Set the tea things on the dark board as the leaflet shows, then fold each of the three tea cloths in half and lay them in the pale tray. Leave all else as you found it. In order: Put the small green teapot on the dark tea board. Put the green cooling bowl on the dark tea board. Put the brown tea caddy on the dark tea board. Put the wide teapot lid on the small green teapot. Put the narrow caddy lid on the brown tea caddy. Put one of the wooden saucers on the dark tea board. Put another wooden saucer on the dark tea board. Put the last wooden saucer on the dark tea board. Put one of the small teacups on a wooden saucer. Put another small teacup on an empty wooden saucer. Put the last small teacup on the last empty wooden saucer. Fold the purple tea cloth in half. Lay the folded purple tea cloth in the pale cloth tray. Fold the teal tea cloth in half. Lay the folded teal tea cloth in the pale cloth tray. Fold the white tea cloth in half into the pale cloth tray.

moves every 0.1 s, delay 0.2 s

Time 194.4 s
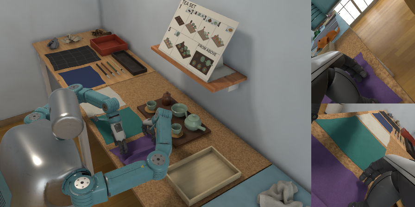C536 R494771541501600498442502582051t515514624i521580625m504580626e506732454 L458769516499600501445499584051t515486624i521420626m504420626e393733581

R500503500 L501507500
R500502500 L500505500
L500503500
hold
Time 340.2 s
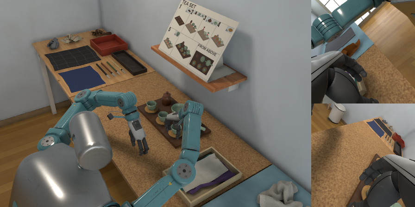C536 R520739513500600500440500580052t515513625i521580625m504580625e528719432 L480739486500600500440500580052t515487625i521420626m504420626e417717543

B478527500
B485518500
B493508500
hold
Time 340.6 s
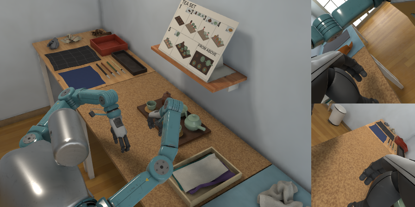C536 R502739517501600500440501580052t515513625i521580625m504580625e508719435 L462739489501600500440500580052t515487625i521420626m504420626e397718547

hold
hold
hold
hold
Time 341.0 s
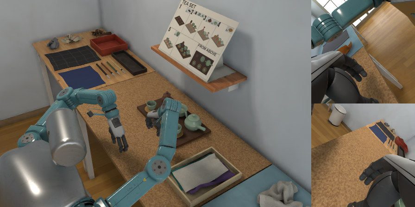C536 R501739517500600500440500580052t515513625i521580625m504580625e505719436 L461739489500600500440500580052t515487625i521420626m504420626e394718547

hold
hold
hold
hold
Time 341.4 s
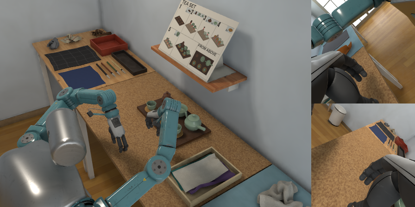C536 R501739517500600500440500580052t515513625i521580625m504580625e505719436 L461739489500600500440500580052t515487625i521420626m504420626e394717547

hold
hold
hold
hold
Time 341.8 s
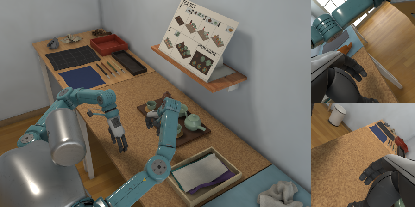C536 R501739517500600500440500580052t515513625i521580625m504580625e505719436 L461739489500600500440500580052t515487625i521420626m504420626e394717547

done
